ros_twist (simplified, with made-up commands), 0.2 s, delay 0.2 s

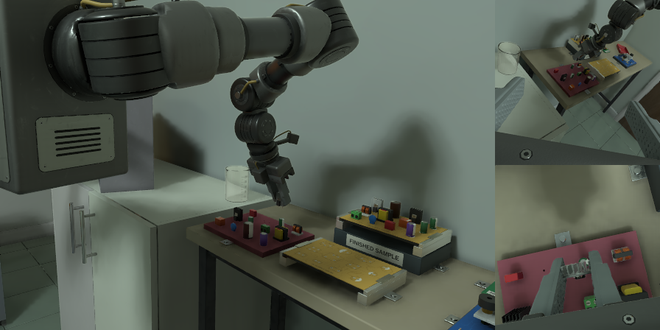R 590 -187 93, 45 -11 -89, -23 -97 0, 26. L 387 313 333, 42 -87 -28, -86 -47 17, 110. Base. Camera -278 -702 387, 79 57 -21, 59 -81 3

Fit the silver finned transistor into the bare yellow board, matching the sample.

right_twist: {linear: {x: -0.080, y: -0.232, z: -0.018}, angular: {x: 0.00, y: 0.00, z: 0.00}}
right_gripper: {position: 0.021}
left_twist: {linear: {x: 0.000, y: 0.000, z: 0.000}, angular: {x: 0.00, y: 0.00, z: 0.00}}
left_gripper: {position: 0.110}
cmd_vel: {linear: {x: 0.000, y: 0.000}, angular: {z: 0.00}}
